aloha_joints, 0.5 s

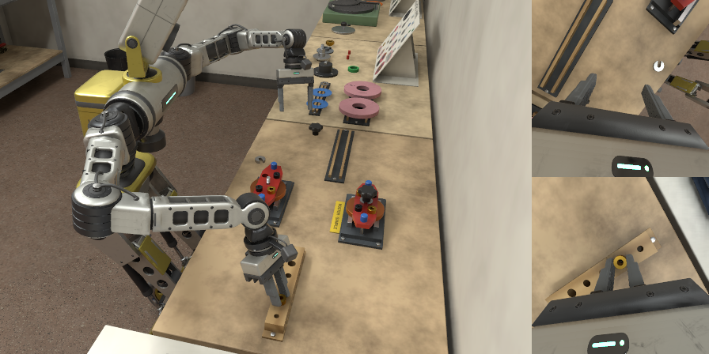R joints 98 73 -106 100 -106 68 55, 484 -424 847, 32 -14 -94, -42 -91 0, 22. L joints 85 71 -71 109 -76 87 -32, 419 275 952, 11 -32 -94, -95 -33 0, 80. Torso joints 326. Base. Camera 582 -1145 1639, -15 82 -56, 98 18 1
[1.479, 1.245, -1.231, 1.906, -1.327, 1.521, -0.556, 0.73, 1.704, 1.278, -1.853, 1.743, -1.853, 1.195, 0.965, 0.20, 0.326, 0.000, 0.000, 0.000]

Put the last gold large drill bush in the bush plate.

[1.479, 1.245, -1.231, 1.906, -1.327, 1.521, -0.557, 0.73, 1.742, 1.284, -1.821, 1.768, -1.829, 1.263, 0.957, 0.11, 0.326, 0.000, 0.000, 0.000]
